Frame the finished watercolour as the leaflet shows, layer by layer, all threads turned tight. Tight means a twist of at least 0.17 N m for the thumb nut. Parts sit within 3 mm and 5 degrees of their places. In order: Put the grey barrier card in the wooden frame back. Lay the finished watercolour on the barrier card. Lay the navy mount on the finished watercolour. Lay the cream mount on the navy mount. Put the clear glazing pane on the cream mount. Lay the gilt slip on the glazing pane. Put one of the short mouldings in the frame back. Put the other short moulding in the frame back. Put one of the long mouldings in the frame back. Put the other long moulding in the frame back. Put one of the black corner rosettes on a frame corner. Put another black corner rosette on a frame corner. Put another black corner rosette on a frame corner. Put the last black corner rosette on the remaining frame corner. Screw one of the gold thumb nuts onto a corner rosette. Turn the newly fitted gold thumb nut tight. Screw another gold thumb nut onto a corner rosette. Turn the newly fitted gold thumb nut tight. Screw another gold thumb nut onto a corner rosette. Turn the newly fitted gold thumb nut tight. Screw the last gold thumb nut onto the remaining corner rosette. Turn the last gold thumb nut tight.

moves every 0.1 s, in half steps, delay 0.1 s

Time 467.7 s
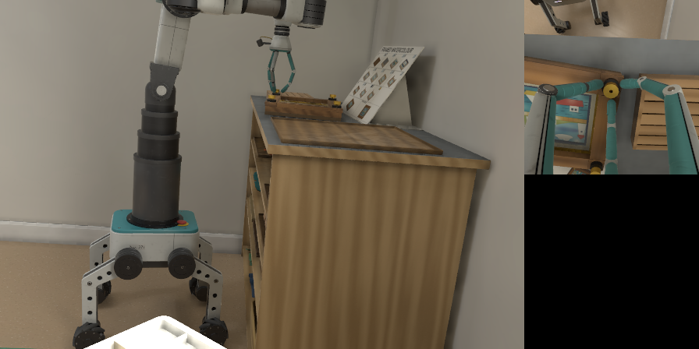C514 R520542761500600500539500592032t500478700i520511699m480511700e534472674

R497498500500496500500
hold
hold
hold
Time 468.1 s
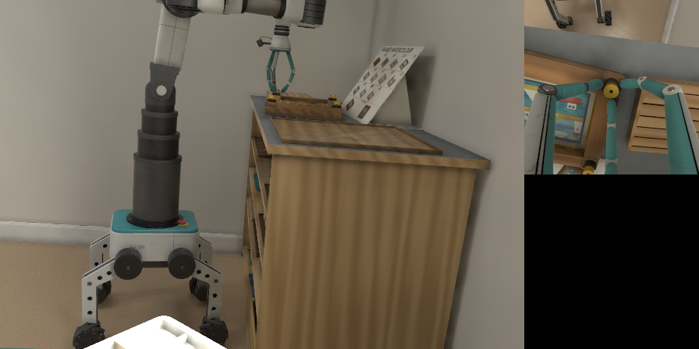C514 R520541761500600500536500593032t500478700i520511699m480511700e534472674

Rt500506500i496498500m505497500
hold
R499498501t500506500i496498500m505497500
Rt500501499i496498500m505497499
Ri496498500m505498500
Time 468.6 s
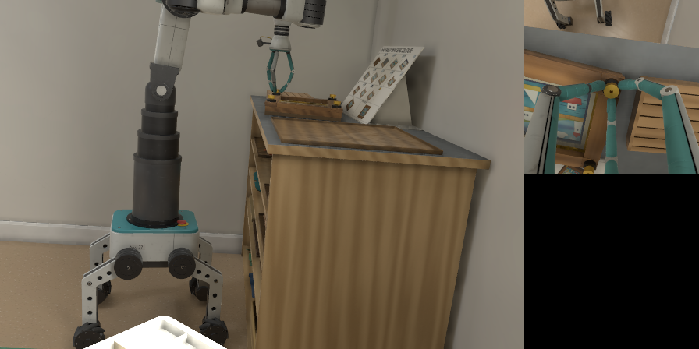C514 R520541761500600500536500593023t500482700i516509699m485508700e534472674

Rt500502499i499500500m501500500
Rt500508498i494497498m506497498
Rt500513496i488494495m511494495
Rt500515495i484491493m516491493
Ri485491494
R499498501500526500500m515491494
R500498503500572500500t500513496
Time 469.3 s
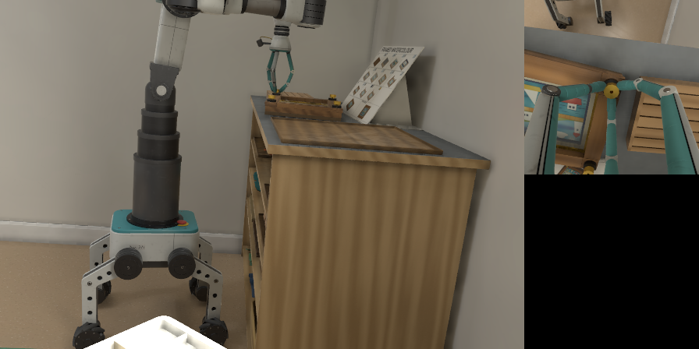C514 R520542761500600500536500593019t500483699i514508699m487507699e534472674

R500498503500616500500
R499498501500640500500i484494494m514490494
R499498501500648500500
R500498500500648500500e500512500
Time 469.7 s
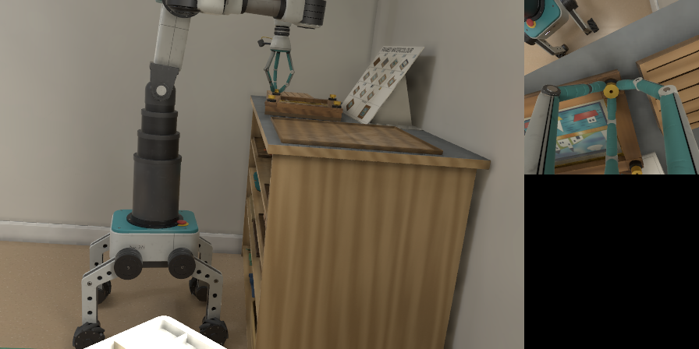C514 R520542761500600500584500554019t500483699i515507699m488507699e534473674

R500498500500648500500
R500498500500650500500
R500496500499650499500
R500496500499650499500
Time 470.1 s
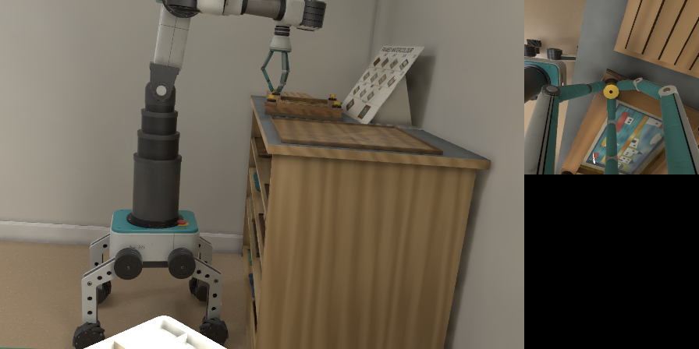C514 R520542761499600500596500471019t500483699i514507699m487507699e534474673

R500496500499650499500
R499498499501650499500
R499498499501650499500
R497496500501650499500e500514497
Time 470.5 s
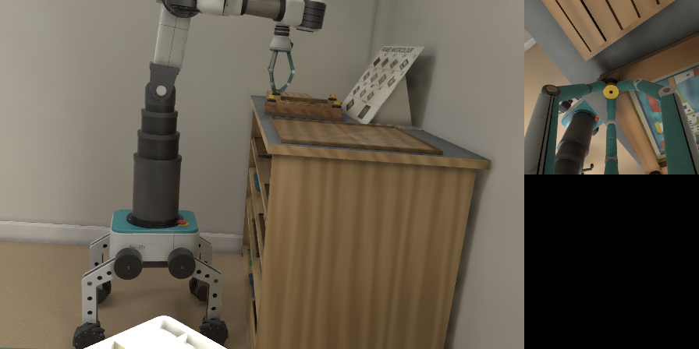C514 R520542761500600500540500409019t500483699i514507699m487507699e534475673

R497496500499650499500i485494495m515489493
R497496500499650499500
R497496500500648500500
R497496500500648500500
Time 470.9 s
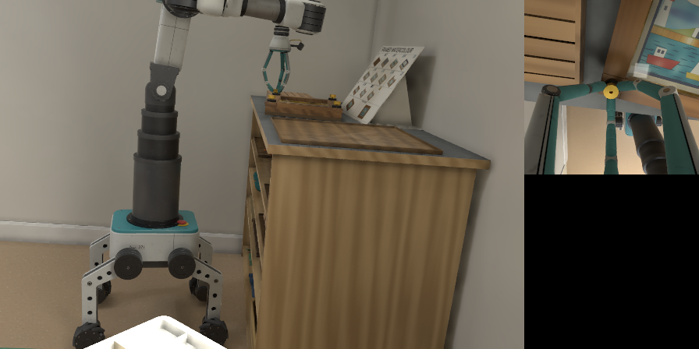C514 R519542761500600500456500410019t500484699i513508699m486507699e534477673

R497496500500648500500
R497496503500650500500
R497496503500650500500
R497496503500650500500
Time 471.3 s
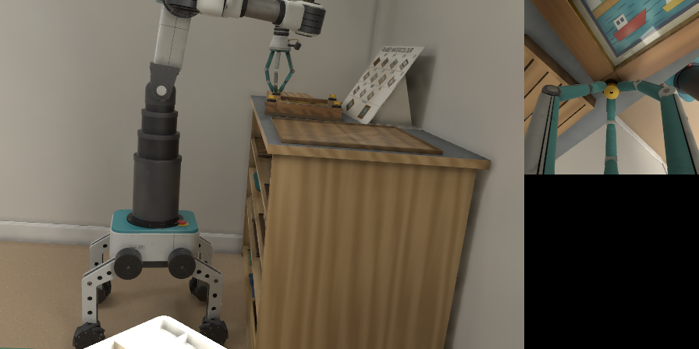C514 R519542761500600500401500485019t500484699i513508699m486507699e534479674

R497496503500648500500
R497496503500648500500e496520504
R497496503500648500500
R499496501500650500500
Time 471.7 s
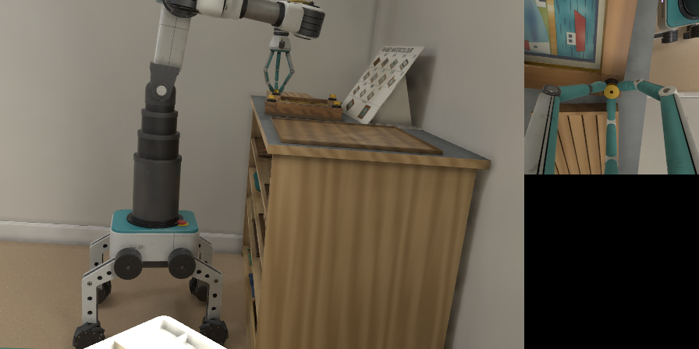C514 R519542761500600500418500557019t500484699i514508699m487507699e533480674

R500496503500624500500
R499496501500578500500
hold
hold
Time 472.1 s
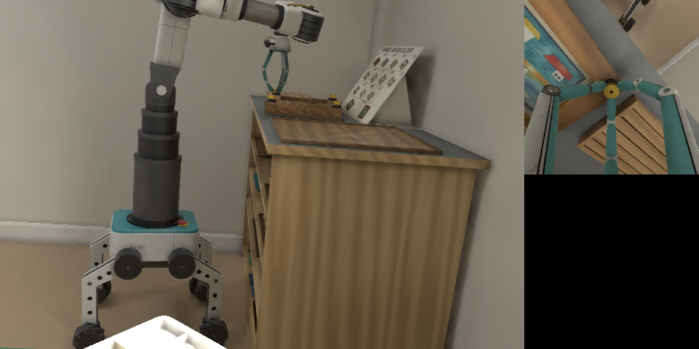C514 R519542761500600500469500595019t500484699i514508699m487507699e533483674

hold
hold
hold
hold
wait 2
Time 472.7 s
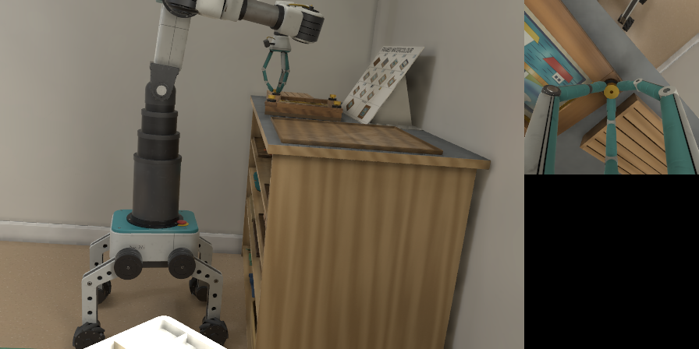C514 R519542761500600500470500596019t500484699i514508699m487507699e533483674

Rt500512497i485492494m516490493
hold
hold
hold
R497496503500498500500t500508497i489494496m511492495
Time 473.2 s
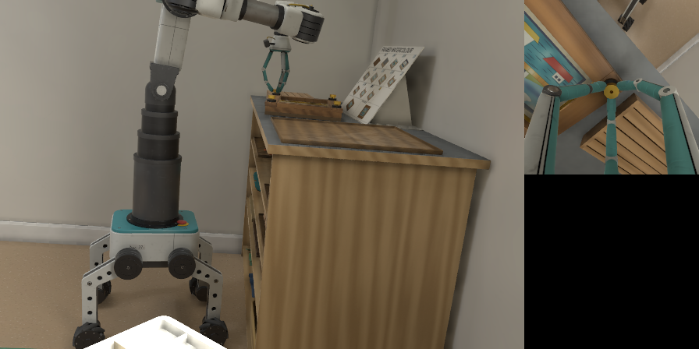C514 R519542761500600500470500596019t500484699i514508699m487507699e533483674

R497496503500486500500t500502499i497498499m503498499
R497496503500446500500t500499500i501500500m499500500
R496498501499400499500t500499500i501501500m499501500
R497498500500366500500t500499500i502501500m499502500
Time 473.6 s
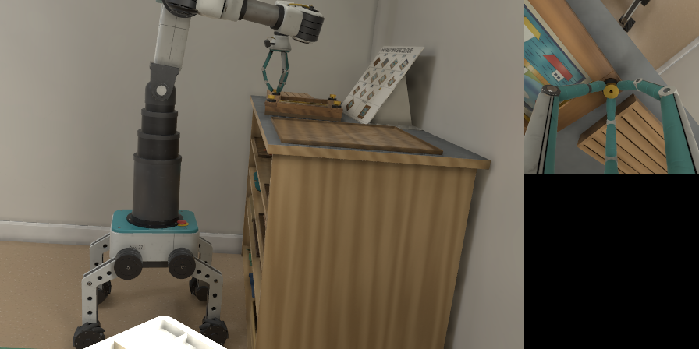C514 R519542761500600500462500592021t500482700i515508699m485507699e533483674

R497498500500352500500t500498500i502501500m499502500
R497500500500350500500t500497500i503502500m497503500
R497498500500348500500t500497500
R497498500500348500500i502501500
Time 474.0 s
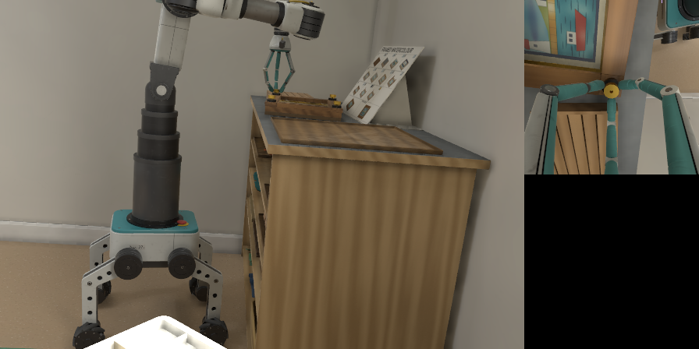C514 R519541761500600500407500537026t500480700i517510699m484509699e533480674

R499498499500348500500m499501500
R499500499500350500500
R497498500500350500500
R499498501500348500500
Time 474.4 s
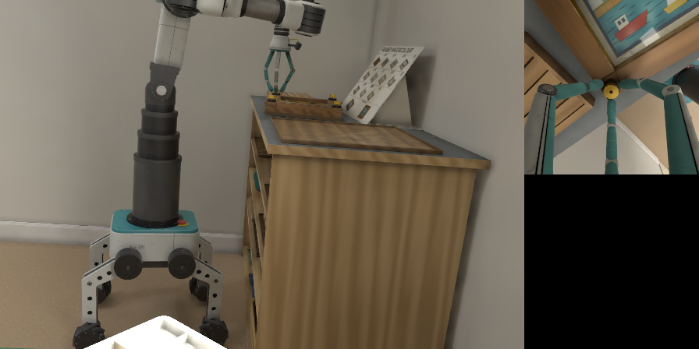C514 R519541761500600500412500452031t500478700i519511699m481511699e534478674

R499498501500348500500
R500498500500348500500
R499498501500348500500
R500498500500348500500
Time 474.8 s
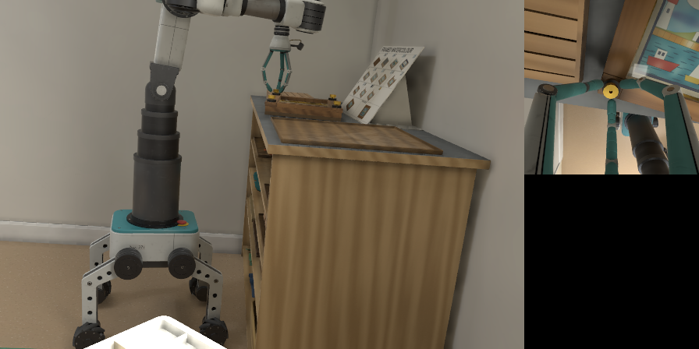C514 R520541761500600500481500402031t500478700i519511699m481511700e534476674

R500498503500348500500
R500498503500350500500
R500498503500350500500
R498498504500348500500
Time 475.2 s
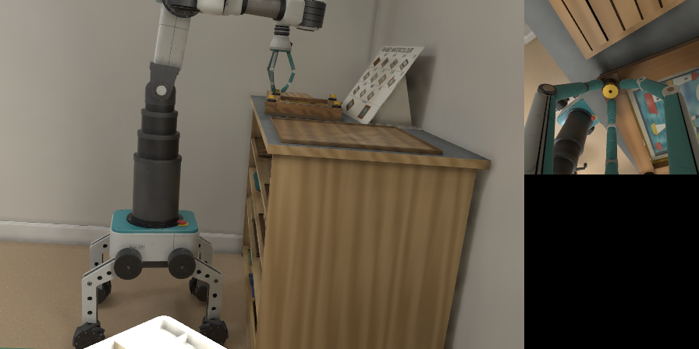C514 R520541761500600500564500423031t500478700i519511699m481511699e534474674

R497498503500348500500e500504500
R497498503500348500500
R497500503500348500500
R497498503500348500500
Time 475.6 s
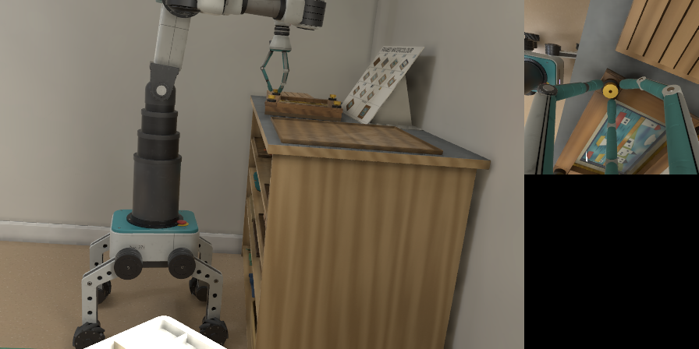C514 R520541761500600500600500500031t500478700i519511699m481511700e534474674

R497498503500348500500
R496498501499350501500
R496500501499358501500
R497500503499398499500
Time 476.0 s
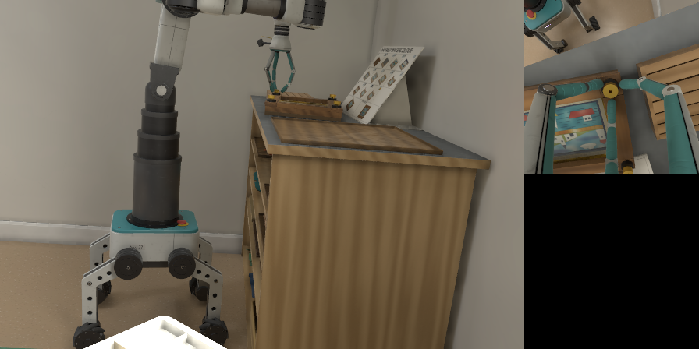C514 R520541761500600500555500583031t500478700i519511699m481511699e534473674

R497498503500444500500
R499498501
R499498501500496500500
hold
